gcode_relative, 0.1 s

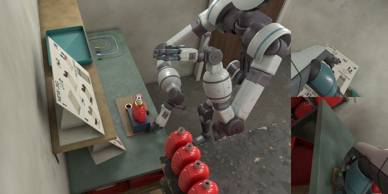R 673 50 813, 36 -38 -85, 73 68 1, 9, tips 25 37 133, 26 79 135, 9 54 93. L 633 24 1384, 61 -78 -14, -77 -54 -35, 119, tips 21 14 152, 30 -130 154, 6 -130 154. Base. Camera 1239 911 2188, -34 -59 -73, -88 48 3

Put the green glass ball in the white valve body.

T1 G91 G1 X0.0 Y0.0 Z0.0 A0.0 B0.0 C0.0 S4.2
T1 M100 (thumb) -1.0 3.0 0.0
T1 M100 (index) -0.2 -3.1 -0.1
